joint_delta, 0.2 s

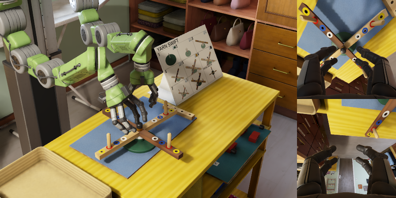R joints 0 35 42 49 151 111 45, 762 -172 246, 56 11 -82, -20 98 0, 50, tips 18 -33 147, 18 33 147, -18 33 147, -18 -33 146. L joints -18 36 59 16 55 -142 -62, 619 19 185, 1 0 -100, 72 70 1, 51, tips 19 33 147, 18 -34 147, -18 -33 147, -18 33 147. Torso joints 708. Base. Camera 1481 -918 987, -56 64 -53, 75 67 1

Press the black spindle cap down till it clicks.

R500500499500501499501500i500501500m500500500r500501500 L523459594466542445519499t500501500i500500501m500500500r500500500 B500500500
